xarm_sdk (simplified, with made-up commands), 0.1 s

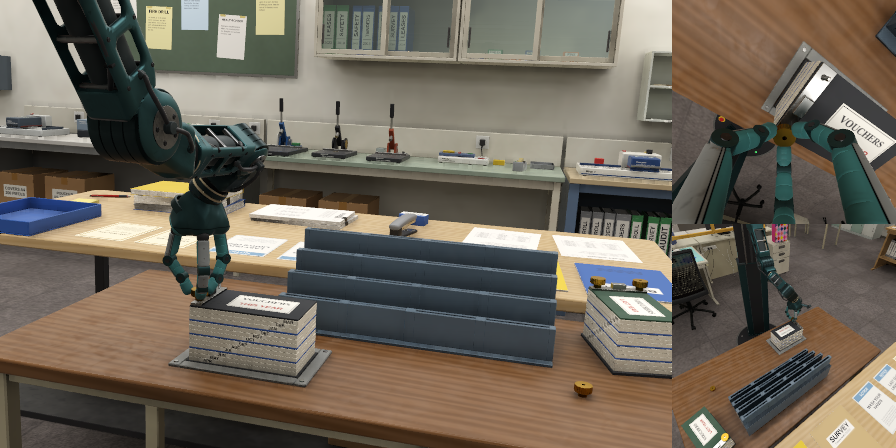R 469 169 130, -1 -1 -100, 42 -91 1, 20, tips 0 -18 152, 16 10 152, -16 9 152. Base. Camera -289 -651 461, 80 58 -19, 59 -80 4
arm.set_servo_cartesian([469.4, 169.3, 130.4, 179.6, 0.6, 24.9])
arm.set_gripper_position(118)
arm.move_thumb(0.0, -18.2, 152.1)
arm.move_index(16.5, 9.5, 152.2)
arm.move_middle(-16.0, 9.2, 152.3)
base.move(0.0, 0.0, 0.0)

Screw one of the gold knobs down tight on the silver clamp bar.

arm.set_servo_cartesian([470.4, 168.5, 131.3, 179.5, 0.1, -2.6])
arm.set_gripper_position(31)
arm.move_thumb(0.0, -7.8, 147.4)
arm.move_index(4.5, 0.5, 146.1)
arm.move_middle(-3.9, 1.2, 146.0)
base.move(0.1, 0.0, 0.0)
